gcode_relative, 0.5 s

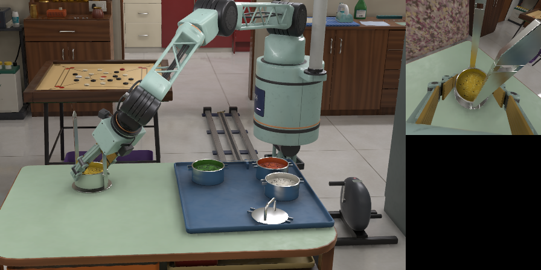R 899 602 58, 39 -55 -74, -82 -58 -1, 101. Base. Camera 997 2350 785, -24 -91 -34, -97 25 1

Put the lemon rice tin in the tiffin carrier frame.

G91 G1 X-0.1 Y0.1 Z-3.4 A-0.2 B0.2 C0.1 S117.5
